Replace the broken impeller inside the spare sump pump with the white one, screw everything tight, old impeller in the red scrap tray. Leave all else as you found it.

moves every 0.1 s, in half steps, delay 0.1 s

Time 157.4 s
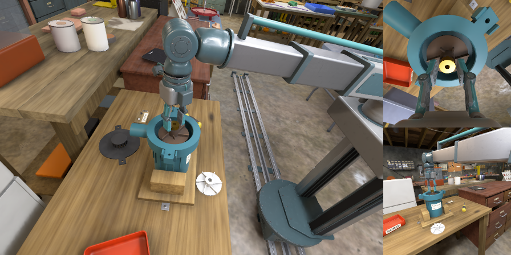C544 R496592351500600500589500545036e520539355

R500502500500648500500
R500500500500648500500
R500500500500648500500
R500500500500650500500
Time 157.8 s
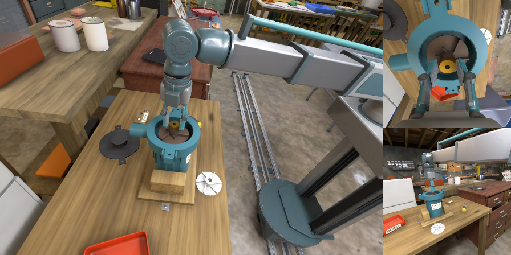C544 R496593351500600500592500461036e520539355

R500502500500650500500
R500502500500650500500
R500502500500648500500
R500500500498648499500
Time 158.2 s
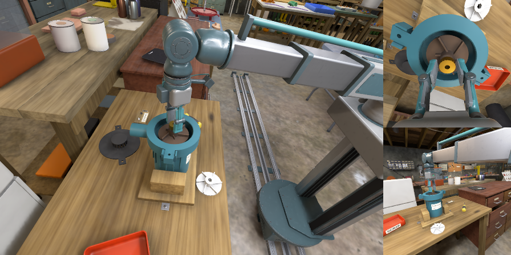C544 R496593351500600500529500404036e520539355

R500500500498646499500
R500500500500610500500
R500500500500562500500
R501500498500524500500
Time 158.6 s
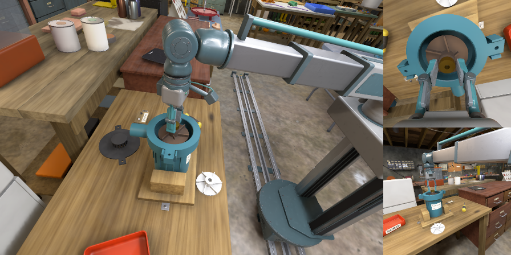C544 R496593351500600500462500407036e520539355

hold
R500500500
hold
R500500500500498500464
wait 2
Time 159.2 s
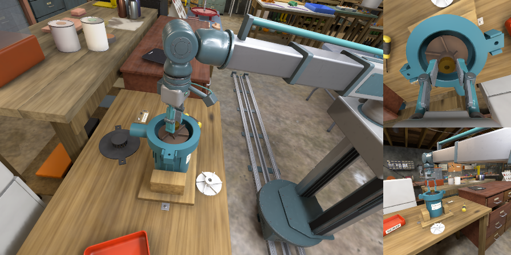C544 R496593351500600500460500408036e520539355

hold
hold
hold
hold
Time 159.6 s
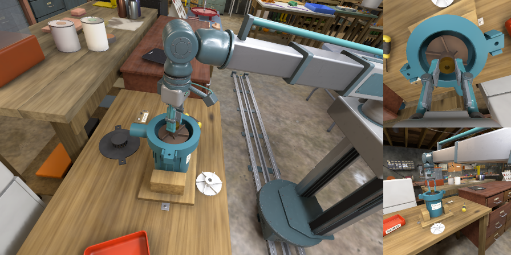C544 R496593351500600500460500408028e520539355

hold
R500500500500482500500
R500500500500438500500
R500500500500394500500
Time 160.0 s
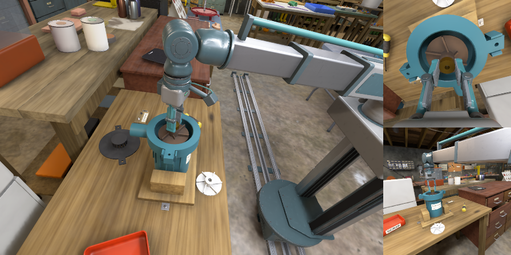C544 R496593351500600500471500404028e520539355

R500500500500364500500
R498498499500354500500
R498498499500352500500
R498498499500352500500
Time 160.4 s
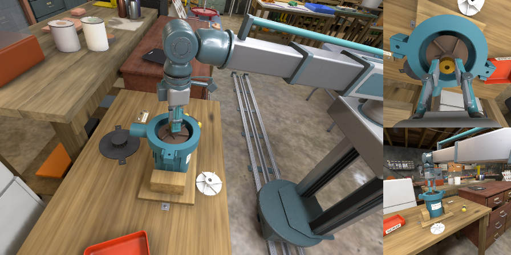C544 R496593351500600500549500413028e520539355

R500498500500350500500
R500498500500350500500
R500498500500350500500
R500498500500352500500
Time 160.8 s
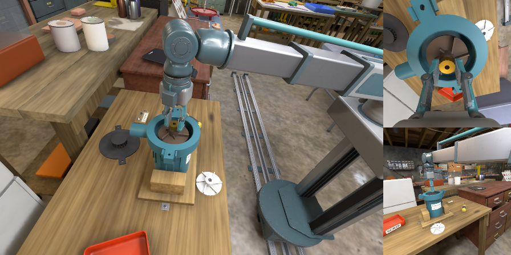C544 R496593351500600500598500482028e520539355

R500496500500350500500
R500496500500350500500
R500496500500350500500
R500496500500352500500
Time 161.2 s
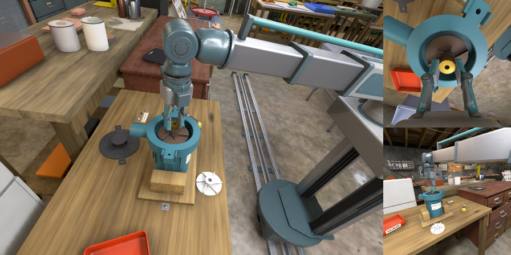C544 R496593351500600500577500564028e520539355

R500496500500352500500
R500496500500370500500
R500496500500412500500
hold
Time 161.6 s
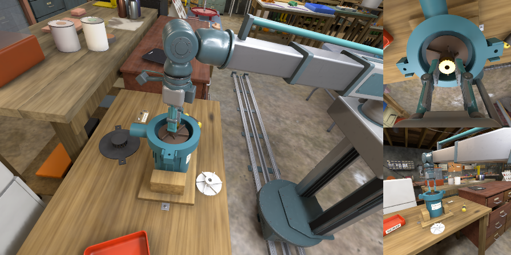C544 R496593351500600500512500599028e520539355

hold
hold
hold
R500500500
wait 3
R500500500500500500510
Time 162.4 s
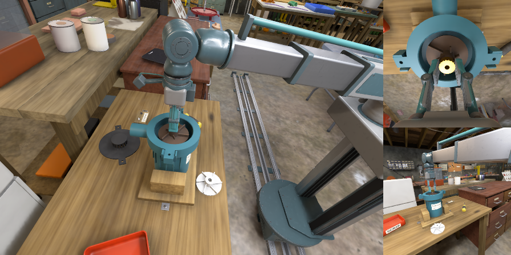C544 R496593351500600500506500600028e520539355

R500500500500500500508
hold
hold
R500500500500512500500
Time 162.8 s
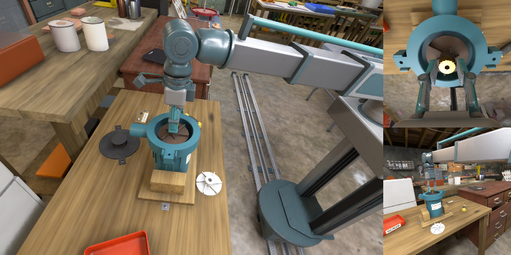C544 R496593351500600500506500600036e520539355

R500498500500554500500
R500496500500600500500
R500496500500632500500
R500498500500644500500
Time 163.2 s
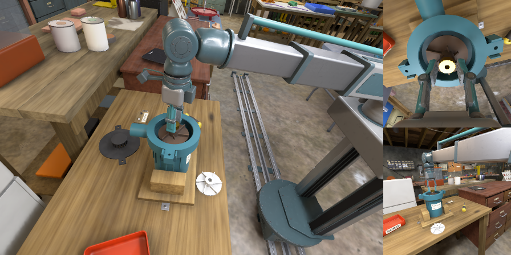C544 R496592351500600500540500592036e520539355

R500500500500648500500
R500502500500648500500
R500502500500648500500
R500502500500650500500
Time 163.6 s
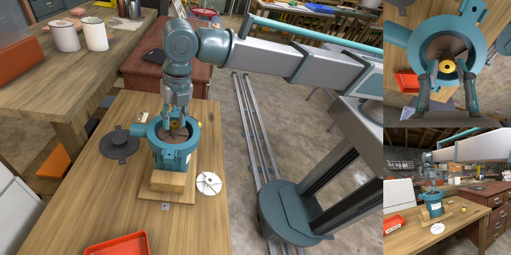C544 R496592351500600500596500529036e520539355

R500500500500650500500
R500500500500650500500
R500500500500648500500
R500502500500648500500
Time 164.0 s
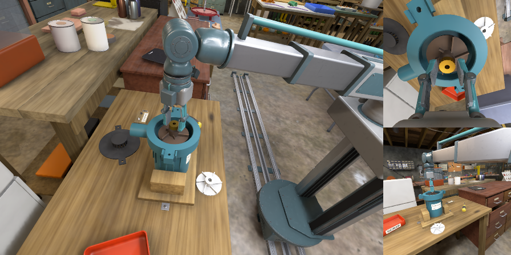C544 R496592351500600500584500445036e520539355

R500502500500648500500
R500502500500650500500
R500500500500650500500
R500500500500638500500
